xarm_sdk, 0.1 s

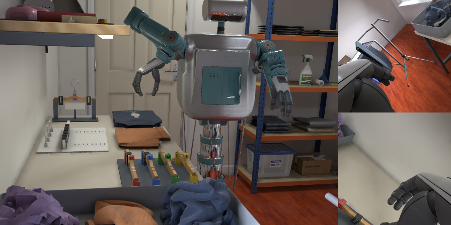R 493 -402 321, 0 0 -100, 2 -100 0, 34, tips 15 22 124, 23 71 126, 6 71 125. L 542 116 267, 0 0 -100, -100 0 0, 96, tips 15 12 123, 21 -106 124, 4 -106 125. Base. Camera 1905 -515 548, -97 14 -21, 13 99 4
right.set_servo_cartesian([493.1, -401.8, 320.5, -179.9, -0.2, 1.4])
right.set_gripper_position(298)
right.move_thumb(15.0, 22.4, 124.3)
right.move_index(23.4, 70.7, 125.6)
right.move_middle(6.4, 71.4, 125.4)
left.set_servo_cartesian([542.1, 116.4, 267.4, -179.8, 0.1, -90.0])
left.set_gripper_position(850)
left.move_thumb(15.1, 12.0, 123.1)
left.move_index(21.2, -105.6, 124.2)
left.move_middle(4.1, -106.2, 125.3)
base.move(0.0, 0.0, 0.0)

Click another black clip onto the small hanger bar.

right.set_servo_cartesian([495.8, -399.8, 319.9, -180.0, 0.0, 1.4])
right.set_gripper_position(300)
right.move_thumb(15.4, 21.7, 124.4)
right.move_index(23.4, 70.9, 125.6)
right.move_middle(6.6, 71.3, 124.8)
left.set_servo_cartesian([545.0, 118.1, 265.7, -180.0, 0.0, -90.0])
base.move(28.0, 24.1, -3.6)
